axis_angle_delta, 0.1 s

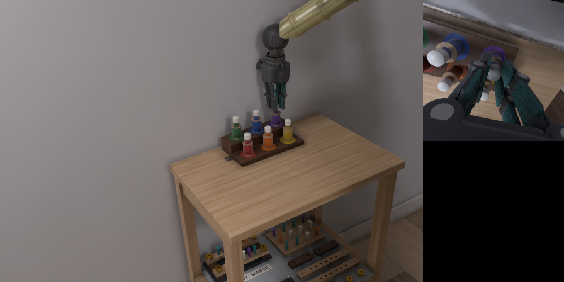R 858 -110 131, 1 0 -100, -23 -97 0, 18. Base. Camera -37 897 776, 68 -54 -50, -66 -75 -8

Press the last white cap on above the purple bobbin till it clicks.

position: 0.0 0.0 -1.5; rotation: 0.21 0.97 0.15 0.4; gripper: 0.8
base: 0.0 0.0 0.0
